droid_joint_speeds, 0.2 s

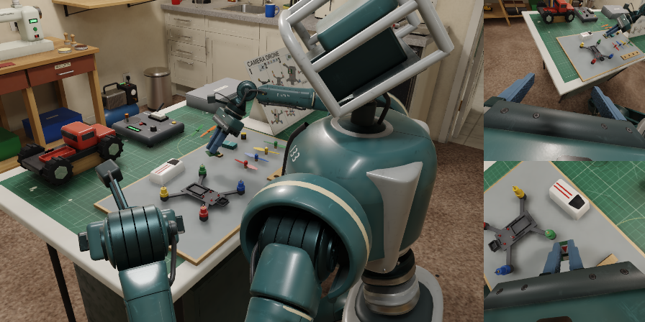R joints 56 68 -53 95 -83 65 -34, 520 -320 91, 35 46 -82, 80 -60 0, 15. L joints -8 57 58 143 -72 90 -2, 303 282 268, 59 -56 -58, -69 -72 -1, 110. Torso joints 325. Base. Camera -73 654 674, 39 -78 -48, -89 -45 1

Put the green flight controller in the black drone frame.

[-0.02, 0.13, -0.13, 0.86, -0.79, -0.31, 1.65, 1.00, 0.00, 0.00, 0.00, 0.00, 0.00, 0.00, 0.00, 0.00, 0.000, 0.000, 0.000, 0.00]
